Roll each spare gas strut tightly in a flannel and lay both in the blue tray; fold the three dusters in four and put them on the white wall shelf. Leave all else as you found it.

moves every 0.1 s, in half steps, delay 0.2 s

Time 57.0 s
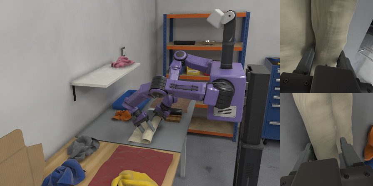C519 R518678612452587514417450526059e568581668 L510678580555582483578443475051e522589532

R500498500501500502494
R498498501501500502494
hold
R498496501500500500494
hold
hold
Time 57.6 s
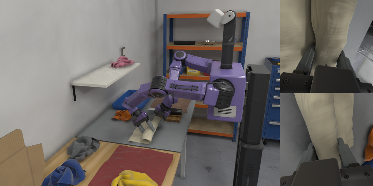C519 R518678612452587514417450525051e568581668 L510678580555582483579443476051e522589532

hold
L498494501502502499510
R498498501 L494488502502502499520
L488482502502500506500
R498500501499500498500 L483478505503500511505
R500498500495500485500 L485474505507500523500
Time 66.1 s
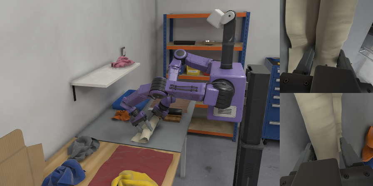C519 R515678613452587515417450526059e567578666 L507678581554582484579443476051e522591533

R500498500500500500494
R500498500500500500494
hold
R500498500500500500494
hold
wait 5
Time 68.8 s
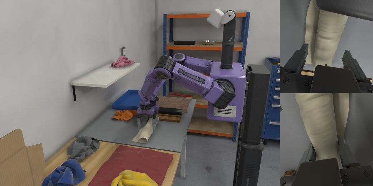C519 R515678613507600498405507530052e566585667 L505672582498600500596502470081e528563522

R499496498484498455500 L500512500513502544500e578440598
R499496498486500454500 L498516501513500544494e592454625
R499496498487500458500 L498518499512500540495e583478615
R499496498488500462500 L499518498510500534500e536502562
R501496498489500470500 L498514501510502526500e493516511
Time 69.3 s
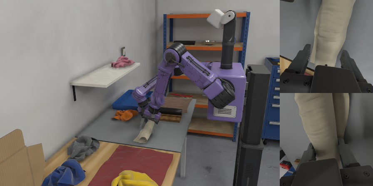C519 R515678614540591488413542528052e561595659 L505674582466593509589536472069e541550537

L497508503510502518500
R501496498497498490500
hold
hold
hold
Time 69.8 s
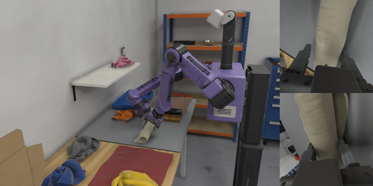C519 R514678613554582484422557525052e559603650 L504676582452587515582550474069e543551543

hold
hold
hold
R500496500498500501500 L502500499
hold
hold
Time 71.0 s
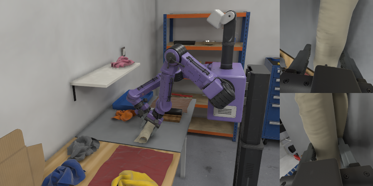C519 R515678613554582483421557525052e558603649 L504677582452586515582550474068e542552543

L500498500
L500498500500500500494
hold
L500498500500500500494
hold
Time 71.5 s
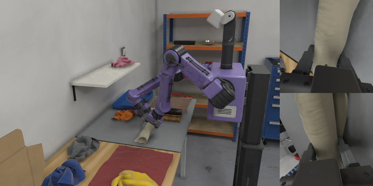C519 R515678613554582483422557525052e558603649 L503678582452587514583550474053e542553544

L500498500500500500494
hold
hold
R498492501500498500510
R496486501500498500520
R491478505502500506500 L502500499
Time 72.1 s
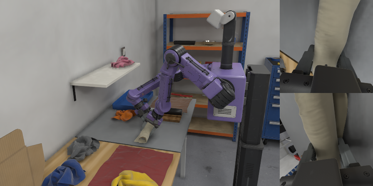C519 R514678613554582483422557525053e558603649 L503678582452587514583550474053e542553544

R487474506503500511505 L502500499499500498500
R487474506507500523500 L501502498496500487500e511494507
R490478503510500533505 L501500498492500475500e520490519
R496484501512500538500 L500500500490500467500
R498486501512500538500 L501500504491502465500
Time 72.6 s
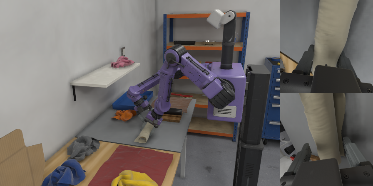C519 R512673614548587486417550526082e559598652 L503678582455589513585546474053e543553545

R500488500512500538500e525454549 L500500506491502465500
R501492498512500540500 L501500502490502461500
R503496497513500542500 L502500499487502458500
R508500498511498543500 L504500499487502456500
R508500500511498545500 L506500498487502458500
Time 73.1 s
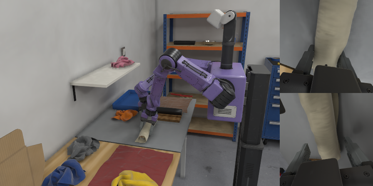C519 R512671614521598494407521530082e564587662 L503678583479598506593522471053e535556535

R508500498511500545500e521462521 L504500499487500458500
R506502498513500544497e516466512 L502500499489500457500
R505506496513500542497 L502500499489500457500
R502510499513500544496 L502500499487502458500
R500516500513500544500 L502500499487502458500
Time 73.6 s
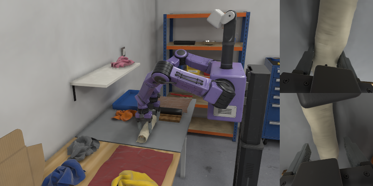C519 R513671614488599504405488530079e568578668 L503678583509599497595490471053e525570525

R498518501513500544495 L502500501487502458500
R494520502513498544500e490496480 L502500501487500458500
R494516500511498536500 L502500501490500466500
hold
hold
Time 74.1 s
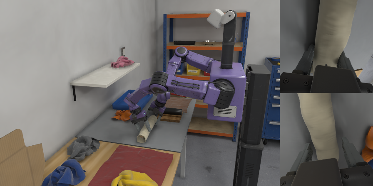C519 R513675614458590513414456527070e568573665 L503678583539591488587459473053e522583529

hold
hold
hold
L500494500501502498510
L496488501501502498521
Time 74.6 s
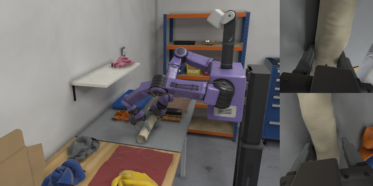C519 R512676614452587515417450526070e567574664 L503678583544589486585454474053e522587532

L490476503501500502500
R500498500500500500503 L485466500502500508506
R500496494 L484452488505500517500
R498494488 L484444474508500525505
R499492484 L485436463509500529500
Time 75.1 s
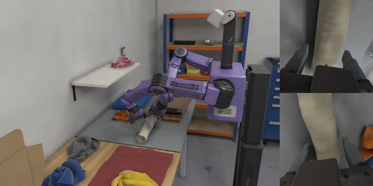C519 R512676614452587515417450526073e567574664 L501674583542590487585456473080e522586532

R498490480 L489436455509500531500e517416424
R494494475 L500442446508500527500
R491498469 L516452435508500525505
R489502464 L525458425506500521500
R488502460 L531460422506500521500
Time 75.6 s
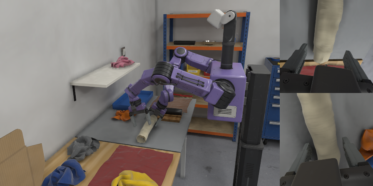C519 R512674610452587515417450526073e566574661 L499662574523597493593476471090e525569518

R488502460 L532460419506500521500
R486502460 L533458421504500522504e552452403
R486502462e485514471 L533458421504500520500e558460403
R488502462 L530462426503498518500
R492502473 L522474447503498511500
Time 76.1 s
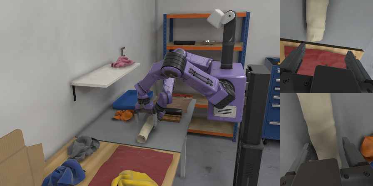C519 R509675602452587515417450526073e563575654 L505653558507600498595493470094e534555498

hold
L503496491
L499500498498500501500
hold
hold
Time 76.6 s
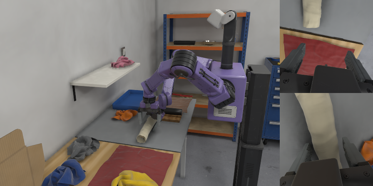C519 R508675598452587515417450526073e561576650 L509649550500600500596500471094e542551485

hold
R494510502501500502491
R489520503
R489522503500500500491
hold
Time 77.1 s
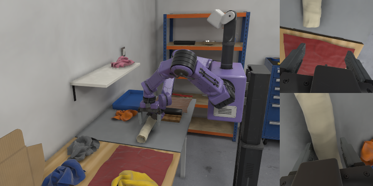C519 R507676598452586515417450526064e561577650 L509649549500600500596500471094e542551486

R498504501498500501491
hold
hold
hold
R500500500500500500491
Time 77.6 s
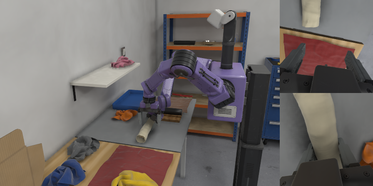C519 R506678598451586514418449526052e561579650 L509649549500600500596500471094e542551486

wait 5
R500502500
hold
hold
R500492500
R500482500
R500472500
R502462499500500500500e509478510
R504444499e512472513
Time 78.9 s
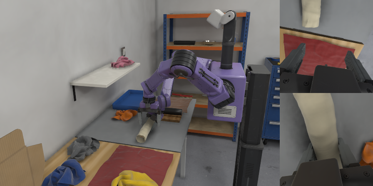C519 R506677598452587514417450526052e561578650 L509649549500600500596500471094e542551486

R508424498e519458513
R508412498e523450514
R511410497e524450511
R511412497
R510416497
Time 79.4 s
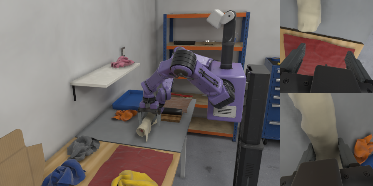C519 R507665598452587514417450526052e564572653 L509649550500600500596500471094e542551486

R508438498
hold
hold
hold
hold
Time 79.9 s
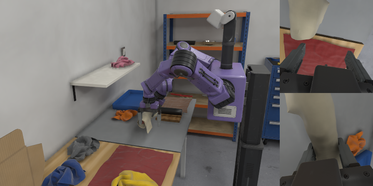C519 R508653598452587514417450526052e568563655 L509649549500600500596500471094e542551486

hold
hold
hold
hold
hold
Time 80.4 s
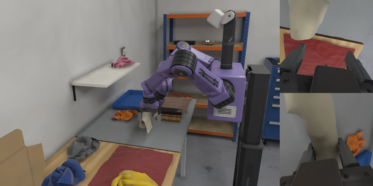C519 R508653598452587514417450526052e568563654 L509649549500600500596500471094e542551486

hold
B500500498
B500500497
B500500495
B500500493
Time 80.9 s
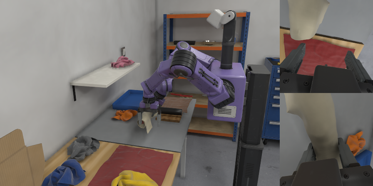C519 R508653598452587514417450526052e568563655 L509649550500600500596500471094e542551486

B500500492
B500500491
B500500490
B500500488
B500500487
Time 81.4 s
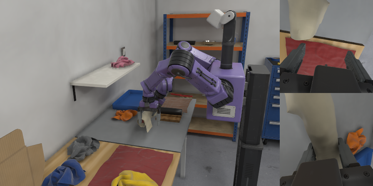C519 R509653601453587516418450528052e570563656 L508649553500600500595500468094e540551488

R502496499 B500500486
B500500485
B500500484
R502494499 B500500484
B500500483
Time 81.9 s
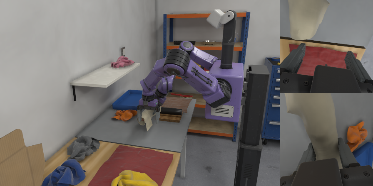C519 R511653607454587518420450532052e575563659 L508649559500600500593500463094e536551492

B500500483
B500500482
B500500482
B500500482
B500500482
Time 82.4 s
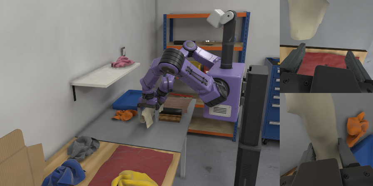C519 R514653614455587521422450537052e581563662 L507649567500600500591500458094e532551498

B500500482
B500500482
B500500483
B500500483
B500500484
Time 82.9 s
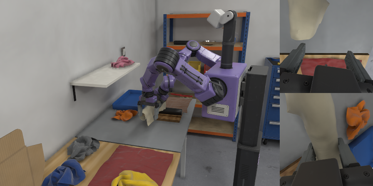C519 R517653622456587524424450543052e587563665 L508649575500600500588500452094e527551505

B500500485
B500500486
B500500487
B500500488
B500500489
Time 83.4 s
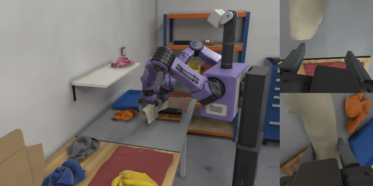C519 R520653628458587526427450547052e593563667 L508649581500600500585500447094e524551510

B500500490
B500500491
B500500493
B500500494
B500500496
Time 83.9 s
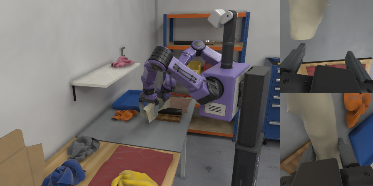C519 R523653632459587528429450550052e597563668 L509649586500600500583500444094e522551515

B500500497
hold
hold
B500500498
B500500497
